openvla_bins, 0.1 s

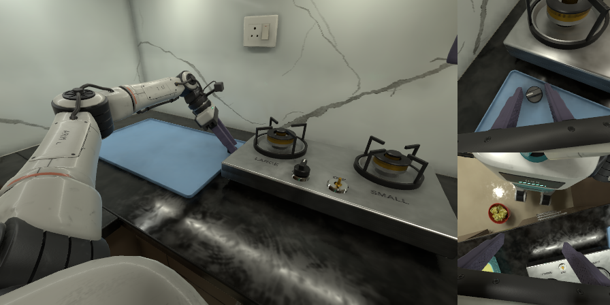R 173 -33 61, 0 88 48, -59 -39 71, 128. L 15 -21 725, 57 71 40, 2 48 -88, 48. Base. Head 54 29. Camera 353, 0 -88 -48

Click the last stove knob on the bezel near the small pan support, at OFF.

128 128 128 128 128 128 255 128 128 128 128 128 128 16 128 128 128 128 128
